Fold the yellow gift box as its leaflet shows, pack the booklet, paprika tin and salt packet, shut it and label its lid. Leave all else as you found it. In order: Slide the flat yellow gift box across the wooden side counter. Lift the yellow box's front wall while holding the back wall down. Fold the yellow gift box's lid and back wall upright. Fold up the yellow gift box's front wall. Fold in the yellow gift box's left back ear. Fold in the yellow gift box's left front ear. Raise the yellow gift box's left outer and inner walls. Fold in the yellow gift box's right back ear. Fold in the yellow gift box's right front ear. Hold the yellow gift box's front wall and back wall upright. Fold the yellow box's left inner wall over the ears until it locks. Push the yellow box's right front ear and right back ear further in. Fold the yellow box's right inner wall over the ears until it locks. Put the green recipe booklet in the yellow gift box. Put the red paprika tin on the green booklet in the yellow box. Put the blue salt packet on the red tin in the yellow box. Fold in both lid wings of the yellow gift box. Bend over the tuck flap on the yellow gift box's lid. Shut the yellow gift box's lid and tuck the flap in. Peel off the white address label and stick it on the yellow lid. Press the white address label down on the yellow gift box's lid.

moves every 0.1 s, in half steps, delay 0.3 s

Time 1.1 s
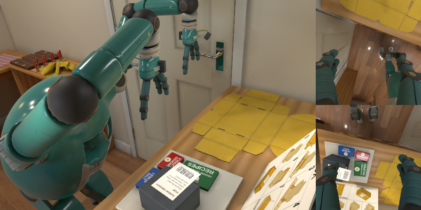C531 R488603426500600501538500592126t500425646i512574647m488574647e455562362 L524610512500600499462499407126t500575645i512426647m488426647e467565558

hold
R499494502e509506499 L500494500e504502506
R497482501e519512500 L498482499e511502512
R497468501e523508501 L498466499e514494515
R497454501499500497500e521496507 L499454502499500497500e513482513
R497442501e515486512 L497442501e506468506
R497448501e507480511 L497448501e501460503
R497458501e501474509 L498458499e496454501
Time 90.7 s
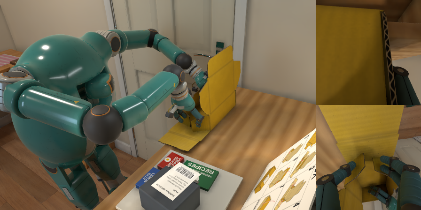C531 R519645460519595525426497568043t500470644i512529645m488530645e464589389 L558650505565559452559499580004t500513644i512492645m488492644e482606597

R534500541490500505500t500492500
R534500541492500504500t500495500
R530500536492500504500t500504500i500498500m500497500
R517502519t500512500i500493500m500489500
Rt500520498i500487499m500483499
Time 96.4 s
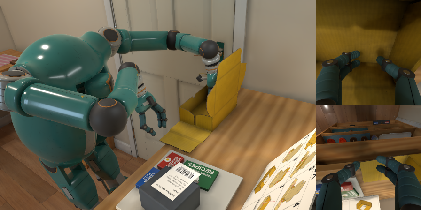C531 R486648455533594486561490578036t500473645i512526647m488526646e461591389 L552648490519597485561500579035t500527646i512474647m488474646e510602566

R522500486 L521500488 B487503498
R524498485 L521500488 B486504497
R525500483 L524500487 B485504497
R527500484501498498500 L524502487500498500500 B485504498
R524500485 L524500487 B485504498
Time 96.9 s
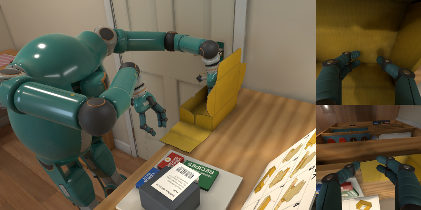C531 R487648455532594486561490578036t500473645i512526647m488526646e453590390 L552648490519597486561500579035t500527646i512474647m488474646e507602565

R524500485 L524500485 B485504497
R524500485 L522500486 B486503497
R522500486e498490493 L519500488 B488503498
R517500487500498500500 L518500489501498498500 B489503499
R517500489 L518502491 B490503499
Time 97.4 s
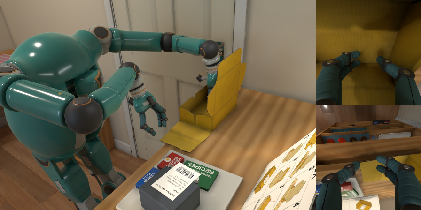C531 R487648455533593486561490578036t500473645i512526647m488526646e445590393 L552648490519597485561500579035t500527646i512474647m488474646e504602563

R513500492 L513500494 B492502498
R511500493 L508500494 B494501498
L506500496 B496501499
R503500497 L503500497
hold
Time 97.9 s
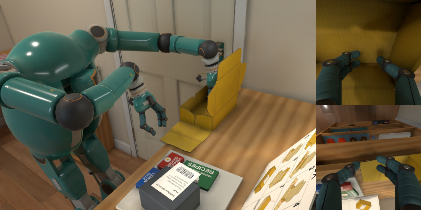C531 R486648455533593486561490578036t500473645i512526647m488526646e440588395 L552648490519597486561499579035t500527646i512474647m488474646e501602561

hold
hold
hold
hold
R482534492487502483500 L499514497
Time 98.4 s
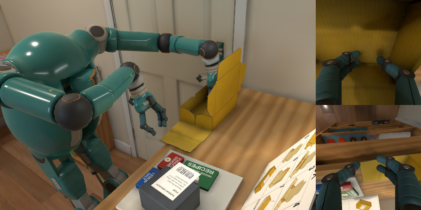C531 R487648455533593487561490578036t500473645i512526647m488526646e439588395 L552648490519597486561499579035t500527646i512474647m488474646e501602561

R467570485475504468500 L497528497
R473584486479504474500 L495534496
R491578489488502481500 L498528495498502499500
R508552488484502480500 L500530500
R519520488481504476500 Li500495503
R525502483487502483500 Li500494504
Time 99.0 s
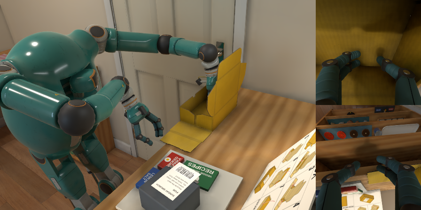C531 R482662452548584473562490578036t500473645i512526647m488526646e439598397 L552652489520597485561500579034t500527646i512477645m488474646e501605561

R525494483 Li500493504
R518464489499500497500e503470491 Li500492505
R510432497501500496500e504454489 Li500491505
R509418503506500496500e501450485 Lt500501500i500490506
R516420510510502495500 Li500489506
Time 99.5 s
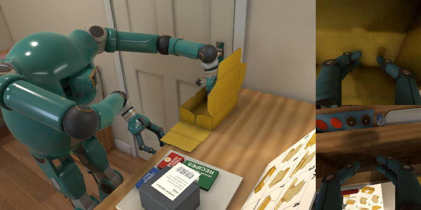C531 R487665448558573464561490578036t500473645i512526647m488526646e441598400 L552652489519597484562501579033t500527646i512478644m488474646e501605561

R524424517512502496500 Li500488506
R533428526514500496500 Li500487506
R540434531514498496500 Li500486506
R545440535516498497500 Li500485506
R550448540518498496500 L501528503i500484506
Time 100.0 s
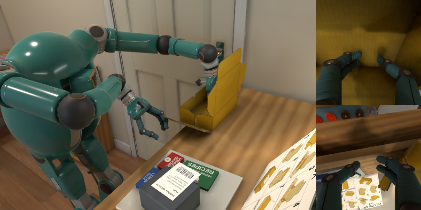C531 R490644451561573470561481577035t500473645i512526647m488526647e441587397 L551652489519597483562501579034t500528646i512478644m488474646e501605561

R555458544518498498500e511482523
R563472543515498499500e515488530 Li500483506
R571486535511498498500e515498530 Li500482506
R573502508503498499500 Li500481506
R574506483492500499500 Li500480506
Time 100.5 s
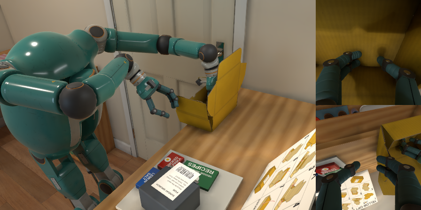C531 R503630462564575482559468574035t500473645i512525647m488526646e444582403 L552652489519597483562501579034t500528646i512478645m488474646e501605561

R571502478483504500500 Li500480505
R565498489479504499500t500496500i500506500m500504500 Li500479505
R546504501480504495500t500493500i500511500m500507500 Li500478505
R528514510484504492500t500493500i500513500 Li500478505
R522520516484504490500i500514501 Li500477504
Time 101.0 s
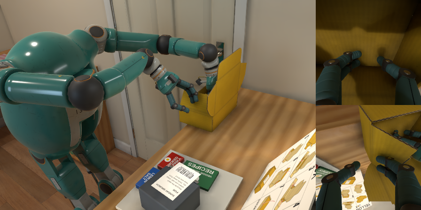C531 R521629461564574478560471575035t500473645i512524646m488526647e448581412 L552651489519597483562501579035t500528646i512477646m488474646e501605561

R519520517486502493500i500513501
R513514511491502495500 Li500476504
Ri500508501 Li500476504
Ri500505501 Li500476504
Ri500503501 Li500476504
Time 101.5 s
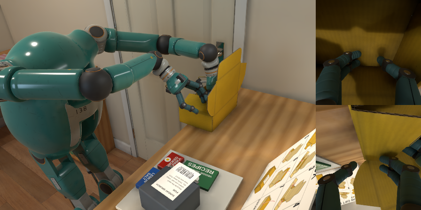C531 R528632464567566465560479577051t500466645i512535646m488533647e451583423 L552651489519597483562501579035t500528646i512476646m488474646e501605561

R504506499t500502500i500499500m500498500
R508518503498502495500i500496500 Li500475504
R509530505495502490500i500495500
R507536504496504488500i500495500
R506534502495504490500t500505500i500491500m500495500e502518518 Li500474503
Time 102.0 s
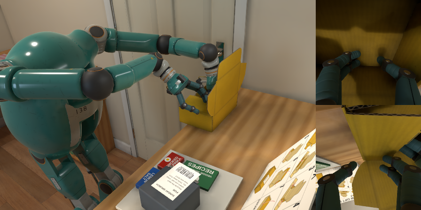C531 R528633464568565465561479577052t500467645i512538647m488532647e451584424 L552651489519597484562501579035t500528646i512475646m488474646e501604562

R505530498491502497500i500495500e501510522 Lt500499500
R503524497485502506500i500495500e502506524
R503520497484502509500t500501500i500499500m500499500e503504528
R505522498483500511500t500505498i500496499m500497499 Li500474504
R506516496483500511500i500496499
